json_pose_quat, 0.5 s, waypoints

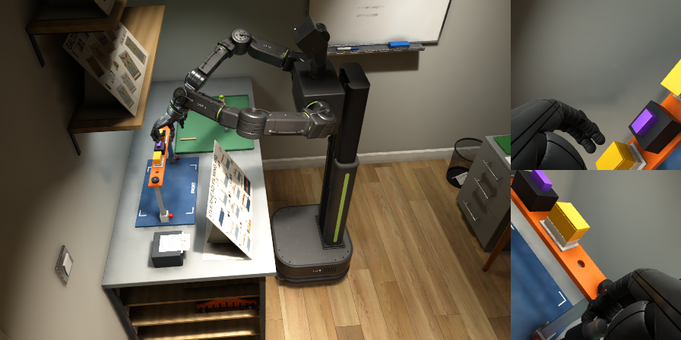R 641 -61 259, 0 0 -100, 97 23 0, 15, tips 13 24 105, 20 52 105, 6 52 105, -9 36 47, -18 35 42. L 685 169 333, 3 26 -96, -100 1 -3, 39, tips 12 -13 104, 20 -65 106, 6 -65 106, -9 -34 55, -18 -33 50. Base. Camera 419 1477 1386, -5 -72 -69, -100 9 -2
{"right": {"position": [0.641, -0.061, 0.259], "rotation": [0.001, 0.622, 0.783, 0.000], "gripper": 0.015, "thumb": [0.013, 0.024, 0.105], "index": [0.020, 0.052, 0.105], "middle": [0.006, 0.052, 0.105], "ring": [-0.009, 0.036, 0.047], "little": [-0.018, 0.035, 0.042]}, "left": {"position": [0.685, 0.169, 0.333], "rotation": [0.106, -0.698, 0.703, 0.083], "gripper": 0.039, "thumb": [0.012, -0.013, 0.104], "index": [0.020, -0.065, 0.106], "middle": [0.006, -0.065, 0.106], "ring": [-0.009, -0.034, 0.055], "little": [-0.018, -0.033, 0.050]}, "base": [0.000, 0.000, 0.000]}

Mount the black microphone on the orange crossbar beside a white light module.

{"right": {"position": [0.701, 0.001, 0.318], "rotation": [0.004, 0.622, 0.783, 0.002], "gripper": 0.000, "thumb": [0.016, 0.039, 0.100], "index": [0.018, 0.041, 0.101], "middle": [0.006, 0.048, 0.104], "little": [-0.018, 0.035, 0.043]}, "left": {"position": [0.677, 0.203, 0.335], "rotation": [0.103, -0.701, 0.701, 0.086]}}
